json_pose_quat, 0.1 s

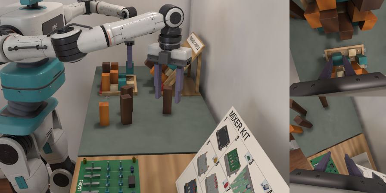R 606 -234 229, 0 0 -100, 93 -36 0, 58. L 366 400 112, 0 0 -100, 20 -98 0, 37. Camera 663 -1207 675, -12 90 -42, 99 14 1
{"right": {"position": [0.606, -0.234, 0.229], "rotation": [0.000, -0.826, -0.564, 0.000], "gripper": 0.058}, "left": {"position": [0.366, 0.400, 0.112], "rotation": [0.000, 0.995, 0.102, 0.001], "gripper": 0.037}}

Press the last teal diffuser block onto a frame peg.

{"right": {"position": [0.607, -0.234, 0.229]}, "left": {"position": [0.366, 0.400, 0.085], "rotation": [0.001, 0.995, 0.102, 0.003], "gripper": 0.027}}
